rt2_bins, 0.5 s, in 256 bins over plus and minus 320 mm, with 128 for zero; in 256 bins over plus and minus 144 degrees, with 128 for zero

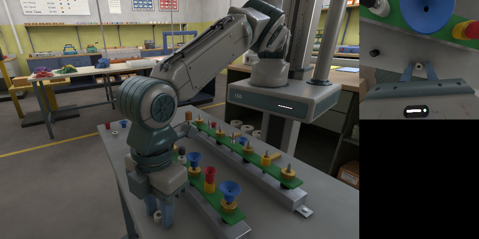R 750 168 14, 0 0 -100, -15 99 0, 33. Base. Camera 887 412 326, -58 -72 -40, -77 64 -4

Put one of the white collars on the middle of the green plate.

0 128 128 132 128 128 128 221 128 128 128
